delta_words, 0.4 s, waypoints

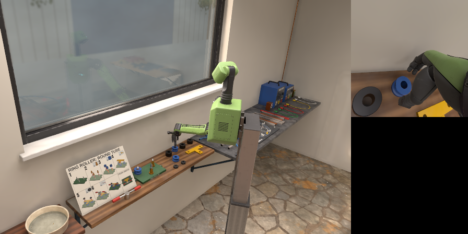R 44 1160 2106, 3 100 1, -15 -1 99, 68, tips 15 5 124, 23 88 125, 7 88 125, -10 40 66. Base. Camera 1243, 2 40 92, 100 -5 0

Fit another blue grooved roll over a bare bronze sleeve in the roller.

R right 8 down 8 away 16 cw 4 tipleft 1 close 1t500500500i500500500m499500500r500500499 B500500499
